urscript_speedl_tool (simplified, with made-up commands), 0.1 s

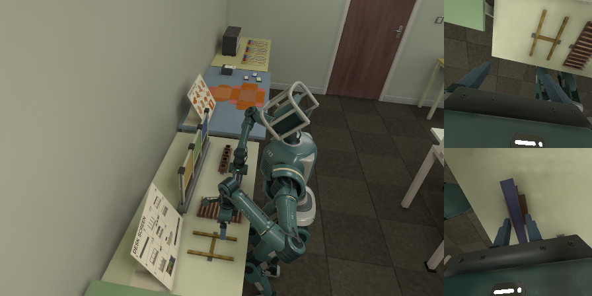R 158 1286 1451, 0 100 0, -99 0 16, 31. L 63 990 845, 0 100 0, 16 0 99, 110. Base. Camera 1342, 3 58 81, 100 -5 0

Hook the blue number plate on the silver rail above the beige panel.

right: speedl(in_tool([0.000, 0.000, 0.000, 0.00, 0.00, 0.00]), a=5)
right: rq_move(254)
left: speedl(in_tool([0.000, 0.000, 0.000, 0.00, 0.00, 0.00]), a=5)
left: rq_move(0)
set_base([0.000, 0.000, 0.00])
